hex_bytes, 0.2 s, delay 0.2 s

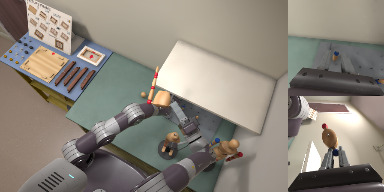R 126 760 328, -49 -15 86, -8 -97 -21, 20. L 230 1204 597, 49 53 69, 81 0 -58, 34. Base. Camera 1284, 0 90 44, 100 0 0

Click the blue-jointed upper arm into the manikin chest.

800800800800800800FFF80180A865800800800A3A800800800
